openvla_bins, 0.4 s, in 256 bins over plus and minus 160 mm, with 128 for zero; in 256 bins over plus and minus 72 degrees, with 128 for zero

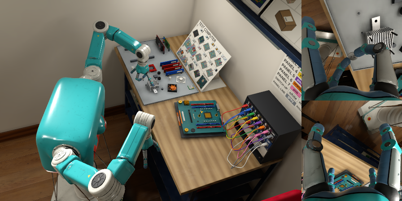R -36 226 1265, -5 68 73, -18 -73 66, 126, tips 0 -73 123, 72 0 123, 0 72 123, -72 0 123. L -56 -135 1805, -5 67 74, 64 -54 54, 15, tips 0 15 111, 86 0 117, 0 -13 111, -89 0 114. Base. Camera 1326, 5 -68 -73

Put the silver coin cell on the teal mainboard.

127 128 128 128 128 128 255 128 128 128 128 128 128 128 128 128 128 128 128 127 128 128 128 128 128 0 128 128 128 128 128 128 128 128 128 128 128 128 155 128 127
